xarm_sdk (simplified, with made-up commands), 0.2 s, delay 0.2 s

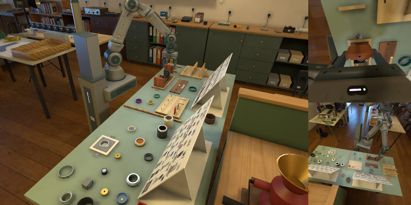R 363 -306 99, 0 1 -100, 20 -98 0, 78. Base. Camera -871 -1046 680, 68 49 -54, 59 -81 2
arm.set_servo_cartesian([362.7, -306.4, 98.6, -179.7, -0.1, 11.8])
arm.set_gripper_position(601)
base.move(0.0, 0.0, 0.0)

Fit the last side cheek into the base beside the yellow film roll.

arm.set_servo_cartesian([362.9, -306.6, 72.9, -179.8, -0.1, 11.8])
arm.set_gripper_position(523)
